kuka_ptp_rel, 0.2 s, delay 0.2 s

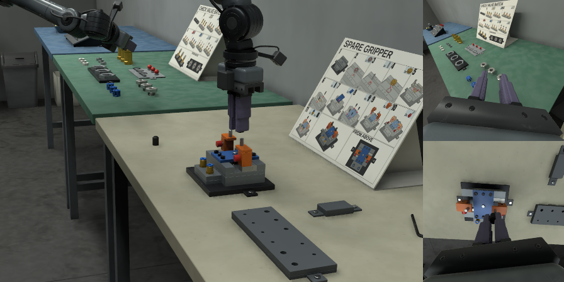R joints 111 43 -129 85 -67 17 -65, 552 -358 133, 1 0 -100, 25 -97 0, 12. L joints 48 76 -76 124 17 -95 -107, 496 476 190, 57 72 -38, 66 -69 -32, 29. Torso joints 438. Base. Camera 91 -1489 455, 32 90 -28, 94 -33 2

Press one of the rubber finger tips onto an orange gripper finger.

R: PTP_REL {A1 -0.05, A2 -0.07, A3 -0.15, A4 -0.13, A5 0.17, A6 0.06, A7 -0.04}
R: GRIP(0.0)
L: PTP_REL {A1 0.01, A2 0.02, A3 -0.04, A4 -0.03, A5 -0.03, A6 0.04, A7 0.05}
